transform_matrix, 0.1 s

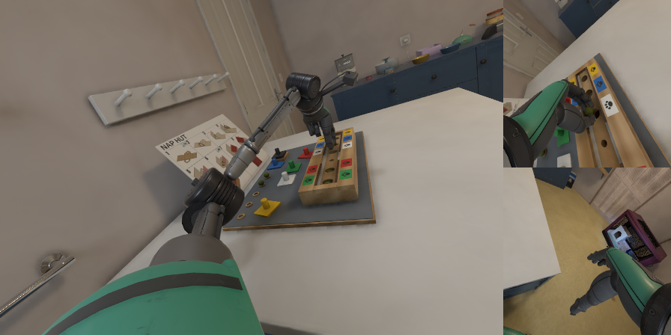R 475 -43 259, 0 0 -100, 100 0 0, 96, tips 15 -12 123, 21 106 124, 4 106 125, -13 107 122, -28 104 102. L 584 624 71, -1 0 -100, -63 -77 0, 13, tips 15 -32 124, 24 -59 125, 6 -59 125, -10 -42 56, -22 -42 51. Base. Head 72 11. Camera 217 89 292, 20 93 -30, 87 -31 -38
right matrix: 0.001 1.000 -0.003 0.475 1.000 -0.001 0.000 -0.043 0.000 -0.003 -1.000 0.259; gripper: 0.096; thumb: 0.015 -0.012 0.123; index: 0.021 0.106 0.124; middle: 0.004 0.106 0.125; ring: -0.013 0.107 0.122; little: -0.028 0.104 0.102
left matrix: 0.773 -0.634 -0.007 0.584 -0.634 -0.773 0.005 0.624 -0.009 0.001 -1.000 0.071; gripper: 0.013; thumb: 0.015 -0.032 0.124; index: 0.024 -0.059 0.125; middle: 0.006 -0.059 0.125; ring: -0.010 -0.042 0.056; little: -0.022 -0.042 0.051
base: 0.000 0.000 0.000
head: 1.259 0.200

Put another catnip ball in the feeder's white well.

left matrix: 0.771 -0.637 -0.007 0.584 -0.637 -0.771 0.008 0.623 -0.011 -0.002 -1.000 0.058; thumb: 0.015 -0.031 0.124; index: 0.024 -0.060 0.125; middle: 0.006 -0.060 0.125
